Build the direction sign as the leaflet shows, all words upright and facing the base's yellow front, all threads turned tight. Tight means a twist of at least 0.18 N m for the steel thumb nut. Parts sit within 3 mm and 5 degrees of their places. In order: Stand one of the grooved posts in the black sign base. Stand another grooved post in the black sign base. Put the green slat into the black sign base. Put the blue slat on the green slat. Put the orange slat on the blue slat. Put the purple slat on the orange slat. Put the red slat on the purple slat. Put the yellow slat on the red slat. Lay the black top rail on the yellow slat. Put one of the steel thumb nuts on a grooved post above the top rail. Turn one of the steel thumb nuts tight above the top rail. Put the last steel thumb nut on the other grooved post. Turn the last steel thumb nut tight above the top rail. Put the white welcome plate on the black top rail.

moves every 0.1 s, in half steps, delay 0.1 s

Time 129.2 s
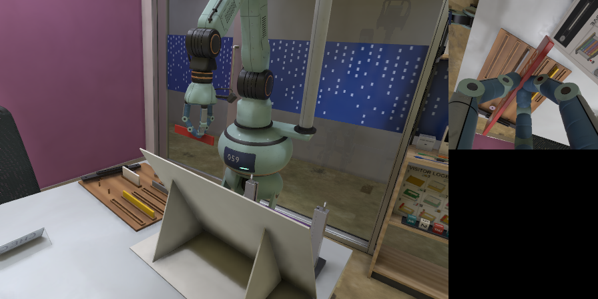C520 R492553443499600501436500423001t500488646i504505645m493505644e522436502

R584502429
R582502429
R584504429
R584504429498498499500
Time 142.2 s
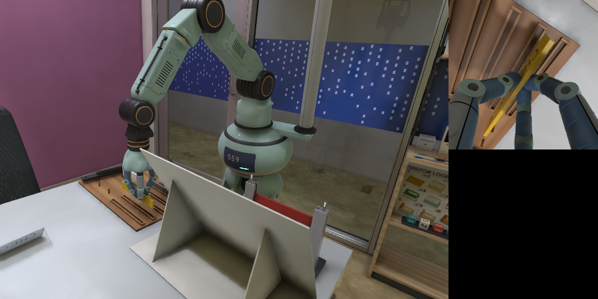C520 R446595431500600500434500425001t500488647i505504646m495504646e487468473

R499396498
R500396500
R502396499
R507396496
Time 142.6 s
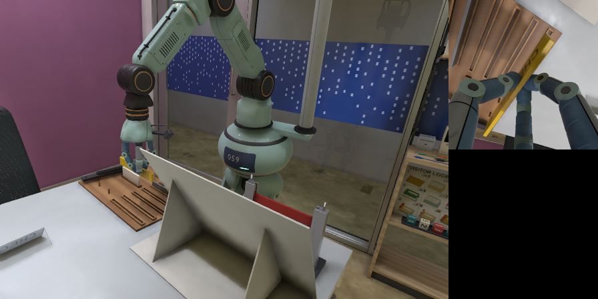C520 R447573431500600500435499424001t500488647i505504646m495504646e494456481

R526406489502498499500
R548418480
R571442472
R588468467
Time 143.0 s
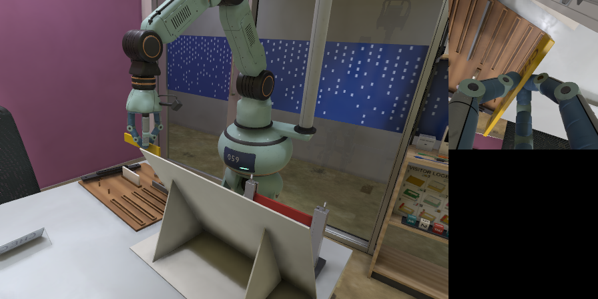C520 R457555428499600500435500424001t500488647i505504646m495504646e503448486

R596488465500498500500
R598498464
R600500464
R598500464
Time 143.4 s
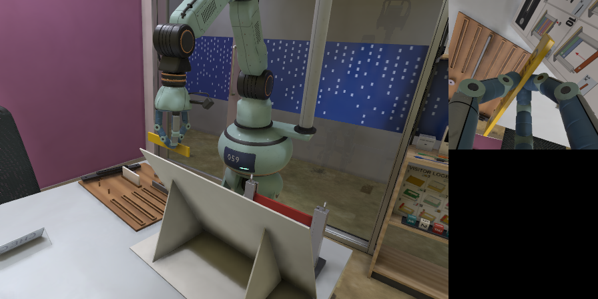C520 R478554420499600500436499423001t500488647i505504646m495504646e512446485

R600500464499498498500
R600500464
R600500464
R598500464
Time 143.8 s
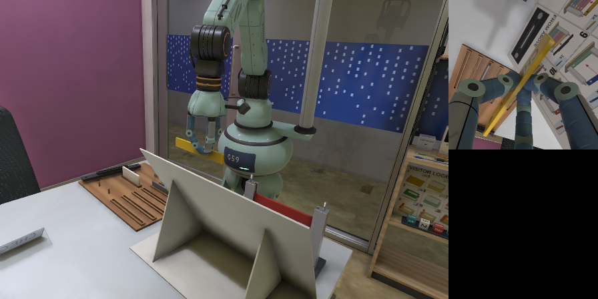C520 R500554412499600500436500423001t500488647i505504646m495504646e520445482

R598500464499498498500
R598500464
R600502464
R597500462
